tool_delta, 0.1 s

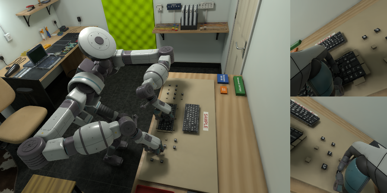R -59 943 605, 0 100 0, 94 0 -34, 0, tips 24 43 133, 27 72 136, 9 55 79. L 15 945 840, -6 100 0, -99 -6 15, 4, tips 24 -40 133, 27 -76 133, 9 -54 93. Camera 964, -7 65 76, 99 11 0

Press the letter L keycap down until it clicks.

R500501501500500500499t501505498i501495498m500499501 L500501503499499500501t500500500i499499503m500500500
